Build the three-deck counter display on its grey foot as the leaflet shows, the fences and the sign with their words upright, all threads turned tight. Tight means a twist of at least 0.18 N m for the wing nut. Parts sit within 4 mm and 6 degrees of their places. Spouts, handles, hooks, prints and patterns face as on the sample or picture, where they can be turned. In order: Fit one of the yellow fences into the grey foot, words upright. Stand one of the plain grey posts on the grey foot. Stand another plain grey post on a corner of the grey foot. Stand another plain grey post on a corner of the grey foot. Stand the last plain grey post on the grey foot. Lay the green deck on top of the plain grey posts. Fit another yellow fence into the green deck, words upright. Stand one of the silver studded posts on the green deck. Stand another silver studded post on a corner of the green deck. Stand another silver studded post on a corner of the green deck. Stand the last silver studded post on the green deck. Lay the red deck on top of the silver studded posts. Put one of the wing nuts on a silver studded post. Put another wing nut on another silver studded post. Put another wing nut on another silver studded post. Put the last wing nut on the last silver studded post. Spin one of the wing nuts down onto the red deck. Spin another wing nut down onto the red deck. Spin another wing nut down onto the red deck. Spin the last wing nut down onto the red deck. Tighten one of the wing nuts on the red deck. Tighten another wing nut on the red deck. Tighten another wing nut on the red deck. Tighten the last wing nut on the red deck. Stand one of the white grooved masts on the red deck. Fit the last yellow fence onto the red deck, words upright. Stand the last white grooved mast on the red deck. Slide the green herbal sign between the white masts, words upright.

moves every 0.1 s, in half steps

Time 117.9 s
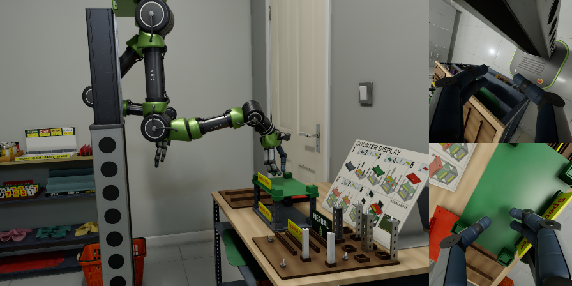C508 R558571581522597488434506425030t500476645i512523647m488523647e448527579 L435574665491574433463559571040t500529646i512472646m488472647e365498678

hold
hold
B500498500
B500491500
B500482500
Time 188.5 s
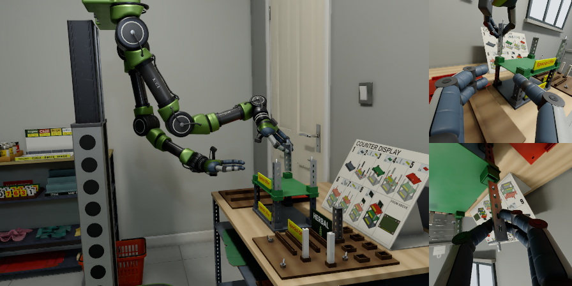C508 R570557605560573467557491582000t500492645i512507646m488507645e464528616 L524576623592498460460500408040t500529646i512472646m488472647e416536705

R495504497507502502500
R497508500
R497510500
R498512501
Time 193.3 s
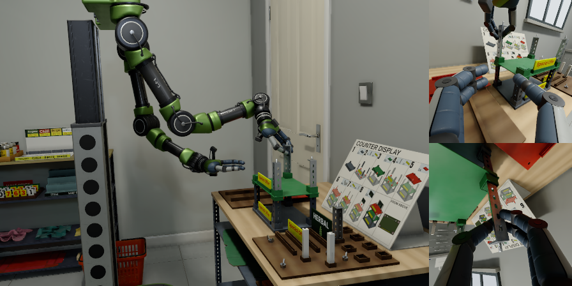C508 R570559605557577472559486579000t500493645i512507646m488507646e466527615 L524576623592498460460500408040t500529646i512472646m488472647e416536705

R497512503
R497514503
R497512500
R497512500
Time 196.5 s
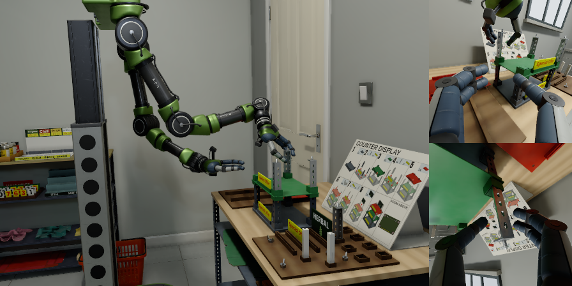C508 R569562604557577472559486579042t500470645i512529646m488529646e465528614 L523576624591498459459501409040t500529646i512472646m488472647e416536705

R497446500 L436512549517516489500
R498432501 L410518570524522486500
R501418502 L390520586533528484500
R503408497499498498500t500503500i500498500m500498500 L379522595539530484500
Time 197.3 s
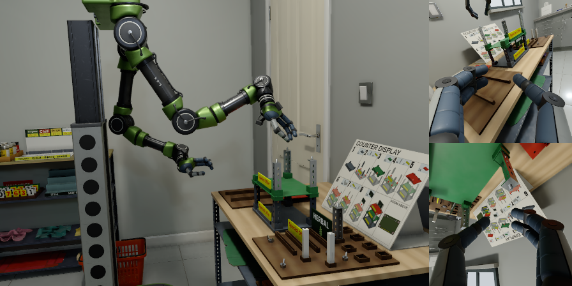C508 R570543593551582475555490583033t500475646i512525647m488525646e470525611 L486583652574509434437544435040t500529646i512472646m488472647e383534719

R480530408503492529500t500510497i500493498m500493498 L369518593559526496500
R482528433502494522500t500503499i500498500m500498500 L369518593561524499500
R487516462t500508498i500494499m500495499 L370516594564524503500
R492506483501500504500t500496501i500501501m500502501 L370514594565524507500
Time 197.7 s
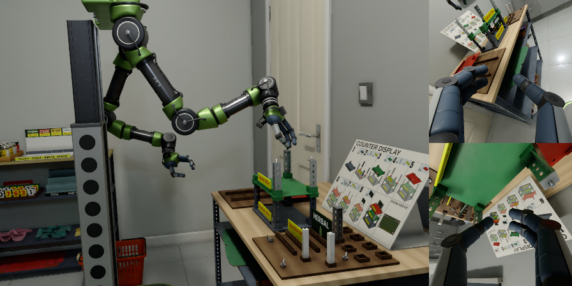C508 R567547582542588478553496584022t500481644i512521646m488521646e471525606 L464587668564533431430562465040t500529646i512472646m488472647e362527715

Rt500496502m500502501 L370510594566524511500
L370508594567524516500
L372504593566526518500
Rt500499500 L374502592566528521500
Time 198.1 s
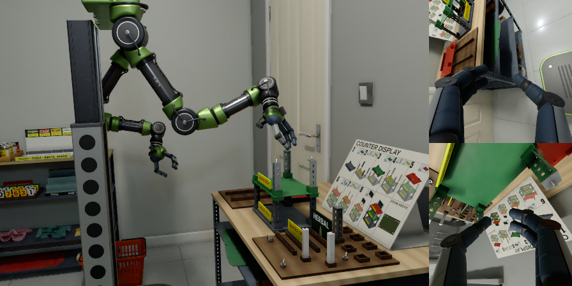C508 R567547581541588478554496584029t500476646i512522646m488523647e471525606 L442589684551563441422562500040t500529646i512472646m488472647e348518704

Ri500501500 L378500588562532522500
L386500582557532523500
L407498567546528519500
L432498550534522514500
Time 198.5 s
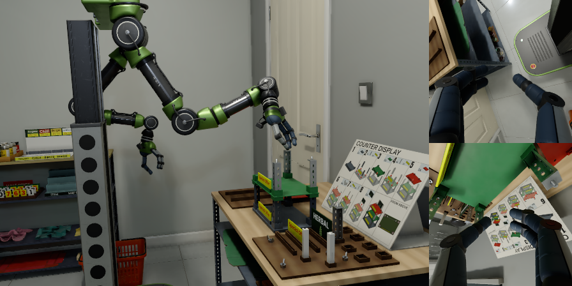C508 R567547581541588478554496584030t500476646i512523646m488523647e471525606 L424589698533584458418548531040t500529646i512472646m488472647e339510701

L461500531520514509500
L481500515
hold
hold
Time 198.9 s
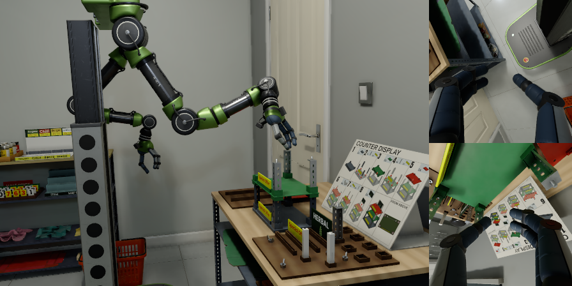C508 R567547581541588478554496584030t500476646i512523646m488523647e471525606 L420589701528588462418543538040t500529646i512472646m488472647e337508702

hold
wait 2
L497502500
hold
hold
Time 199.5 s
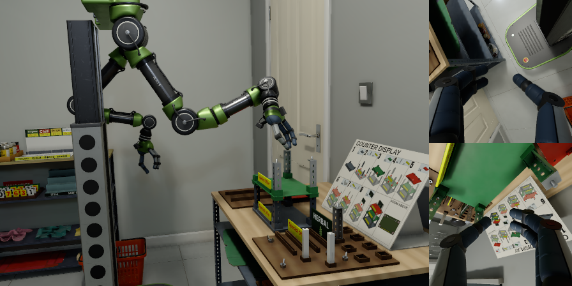C508 R567547581541588478554496584030t500476646i512523646m488523647e471525606 L420589701528588462418543538040t500529646i512472646m488472647e337508703

L499500498
hold
hold
hold
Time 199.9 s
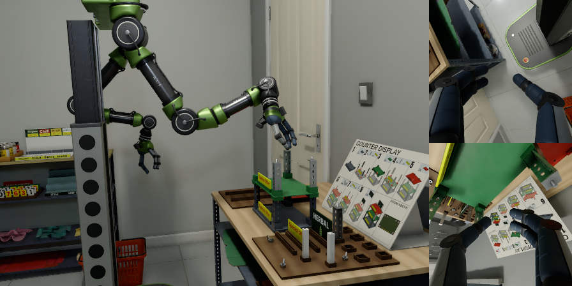C508 R567547581541588478554496584030t500476646i512523646m488523647e471525606 L420589700528588462418543538040t500529646i512472646m488472647e337508703

B502497500
B508489500
B517477500
B526465500
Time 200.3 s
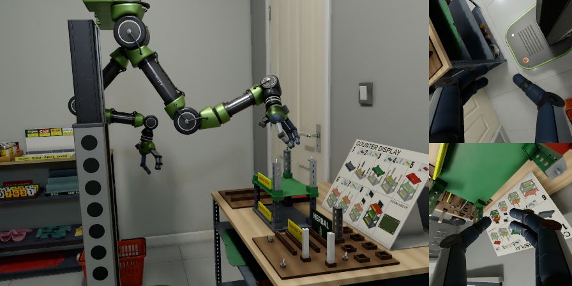C508 R571546578542588478554496584030t500476646i512523646m488523647e475525602 L425590696529587461418544537040t500529646i512472646m488472647e341508700

B532457499
B535454499
B533456499
B528463500
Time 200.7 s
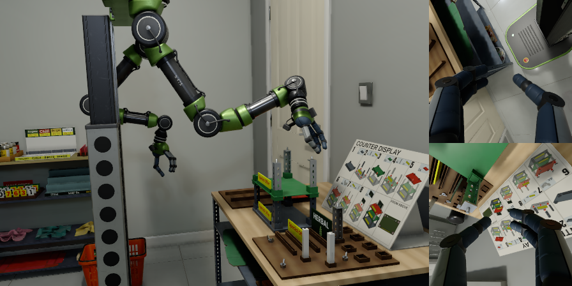C508 R590548559541589478554496584030t500476646i512523646m488523647e492525586 L444589678528588462418542538040t500529646i512472646m488472647e358508685

B520474500
B510487500
hold
hold
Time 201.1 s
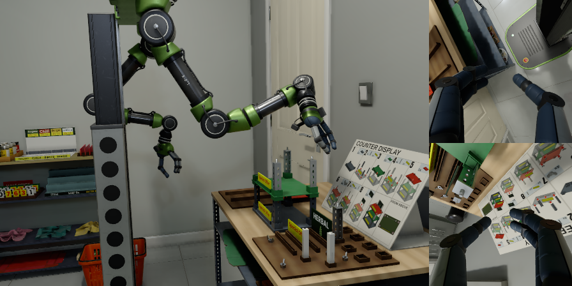C508 R594547556541588478554496584030t500476646i512523646m488523647e498525580 L448589675528588462418543538040t500529646i512472646m488472647e365508677

hold
hold
hold
hold
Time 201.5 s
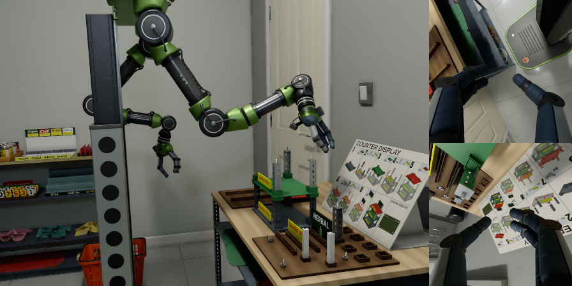C508 R593547556541588478554496584030t500476646i512523646m488523647e498525581 L447589675528588461418543538040t500529646i512472646m488472647e364508679

hold
hold
hold
hold
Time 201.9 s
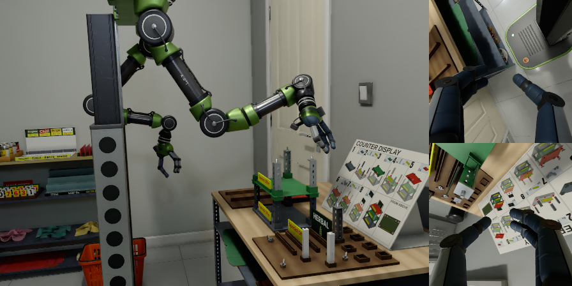C508 R594547556541588478554496584030t500476646i512523646m488523647e498525580 L448589675528588462418543538040t500529646i512472646m488472647e365508678

hold
hold
R498506481501498504500
R494512461503496510500
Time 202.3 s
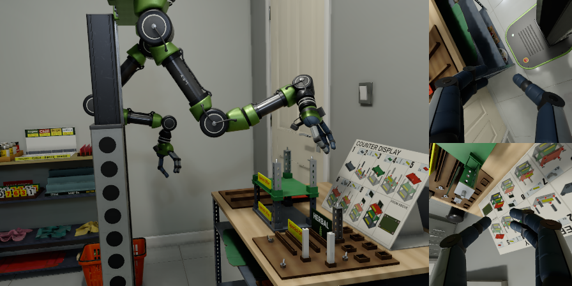C508 R594548554540589478554496584030t500476646i512523646m488523647e499525580 L448589675528588462418543538040t500529646i512472646m488472647e365508678

R492524429505494519500
R489532404507492525500
R487542379509488531500
R484548366512486531500
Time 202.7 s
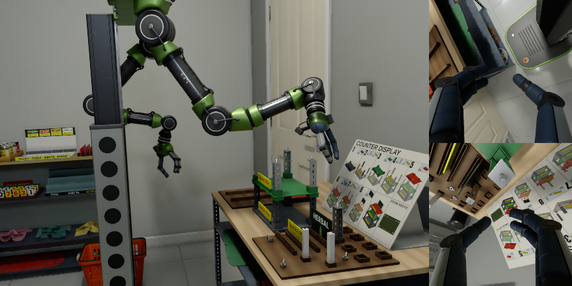C508 R592554538527595485549500587030t500476646i512523646m488523647e502523574 L448589675528588462418543538040t500529646i512472646m488472647e365508678

R484556362512482531500
R481564369513482528500
R483576396510484522500
R487582426508488514500
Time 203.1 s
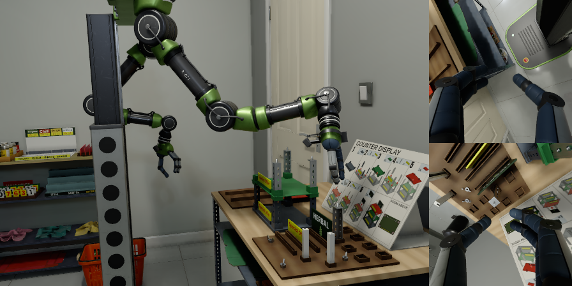C508 R589566518513599494540500591030t500476646i512523646m488523647e506518563 L448589675528588462418543538040t500529646i512472646m488472647e365508678

R490576462
R495560484
R496534498
hold
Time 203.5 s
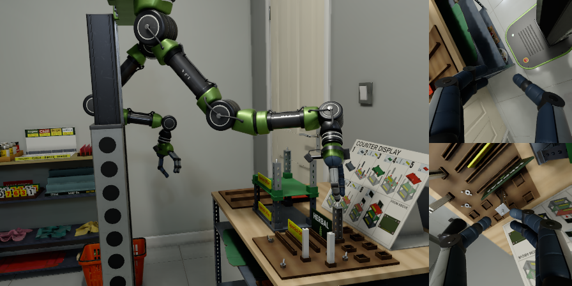C508 R588576514511599496539499592030t500476646i512523646m488523647e507517560 L448589675528588462418543538040t500529646i512472646m488472647e365508678

R497502503
hold
hold
R498508501498500501500
R498520501
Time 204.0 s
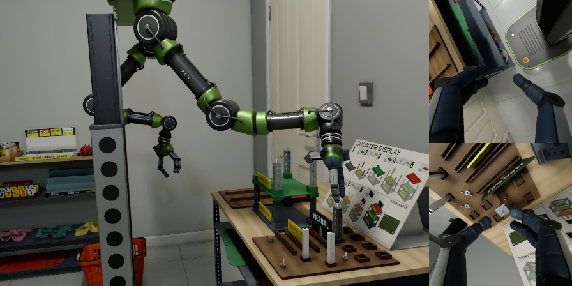C508 R588577514511599495539500592030t500476646i512523646m488523647e507517561 L448589675528588462418543538040t500529646i512472646m488472647e365508678

R498538501
R497552503
R497558503
R498558501t500504500i500496500m500496500
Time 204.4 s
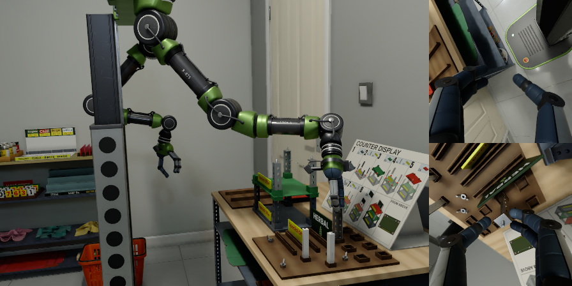C508 R588586514510599495539500592030t500476646i512523646m488523647e508516560 L448589675528588462418543538040t500529646i512472646m488472647e365508678

R497550500t500505500m500495500
R497544500t500505500i500496500m500495500
R496536501t500505500i500496500m500495500
R498528501t500505500i500496500m500495500
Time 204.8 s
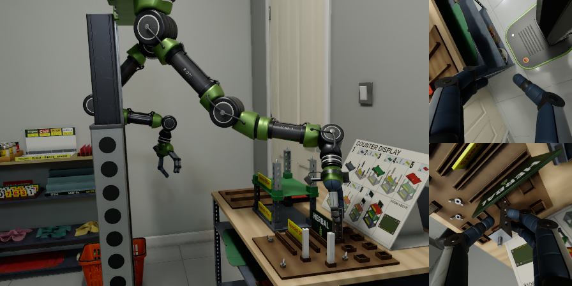C508 R588593514510599495539500592019t500482646i512518646m488517647e510514560 L448589675528588462418543538040t500529646i512472646m488472647e365508678

R501516504t500505500i500496500m500495500
R505506509t500505500i500495500m500495500
R504500512t500505500i500496500m500495500
R504498512t500505500i500495500m500495500
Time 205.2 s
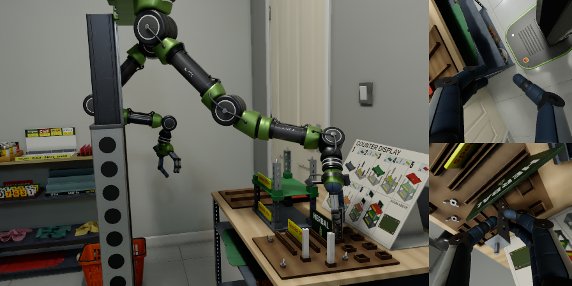C508 R589595515511599495539500592008t500488646i512513646m488512647e512513560 L448589675528588462418543538040t500529646i512472646m488472647e365508678

R502498509t500505500i500495500m500495500
R502498509t500505500i500495500m500495500
Rt500505500i500495500m500494500
Ri500495500
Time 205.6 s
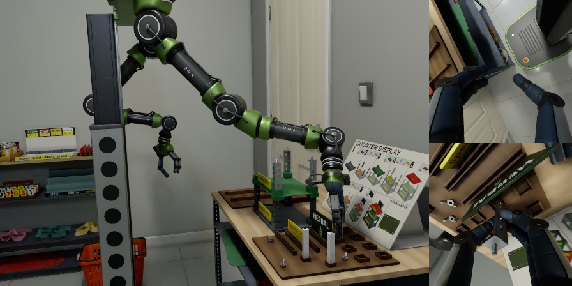C508 R590595517511599495539500592000t500493646i512508647m488507647e512512560 L448589675528588462418543538040t500529646i512472646m488472647e365508678

Rt500501499i500499500m500498499
Rt500506497i500497498m500495497
Rt500511494i500494496m500492495
Rt500513493i500492496m500490495
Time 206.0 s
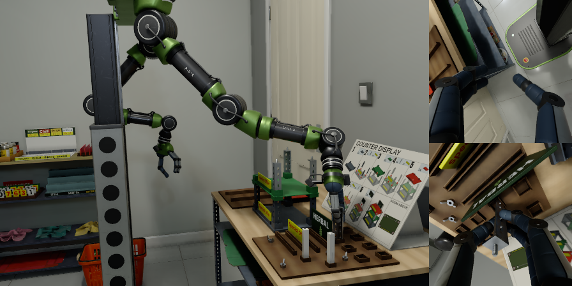C508 R590595517511599495539500592000t500495645i512507646m488506646e512512560 L448589675528588462418543538040t500529646i512472646m488472647e365508678

Rt500512494
Ri500492497
hold
hold
R498496501
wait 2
R497476503
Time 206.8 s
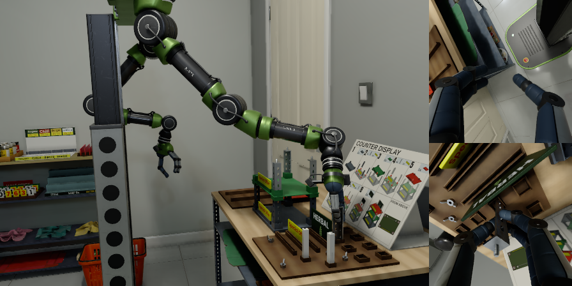C508 R590595517511599495539500592000t500495644i512506646m488506646e512512560 L448589675528588462418543538040t500529646i512472646m488472647e365508678

R497454503
R498426507500496497500
R491406515502494493500
R471388528504486489500
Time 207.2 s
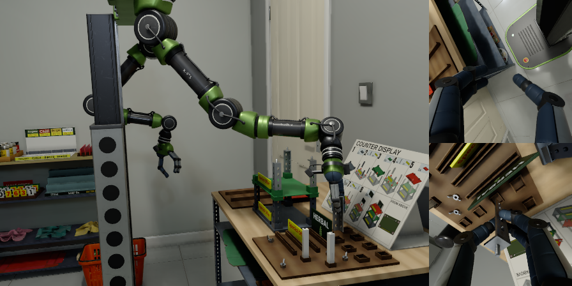C508 R590585517512599496537500593000t500495644i512506646m488506646e508516562 L448589675528588462418543538040t500529646i512472646m488472647e365508678

R447380543503482487500
R420386560500476490500
R401398572498474494500
R392416589494472499500
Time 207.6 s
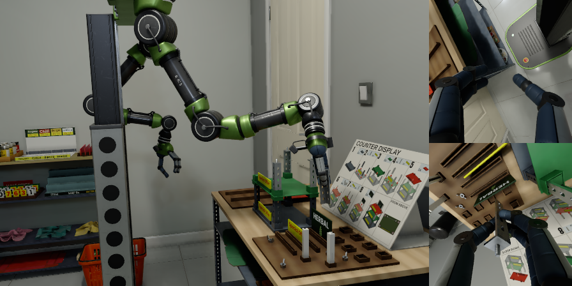C508 R579566526519598498526497597000t500495644i512506646m488506646e492527568 L448589675528588462418543538040t500529646i512472646m488472647e365508678

R394430604494472505500
R404446623492464509500
R417456636492456509500
R426466644495444509500
